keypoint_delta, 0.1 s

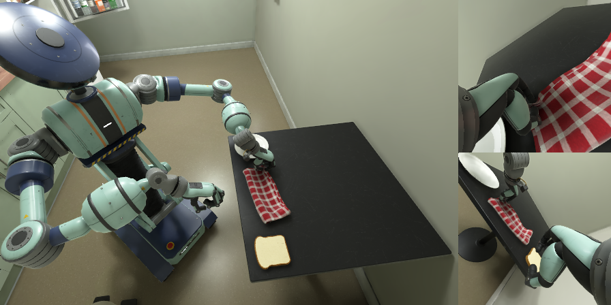R -92 675 352, 24 93 -29, 93 -14 34, 18, tips 17 24 107, 17 70 108, 6 44 75, -10 40 66. L 121 824 613, -5 100 -9, -99 -6 -11, 0, tips 18 -35 105, 19 -53 107, 7 -44 66, -10 -42 59. Camera 826, -4 75 66, 100 5 0

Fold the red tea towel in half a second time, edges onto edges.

R500500500496501498504499502t500500501i499501500m500500500r500500499 L500498500t501497499i500504499m500500498r500499498
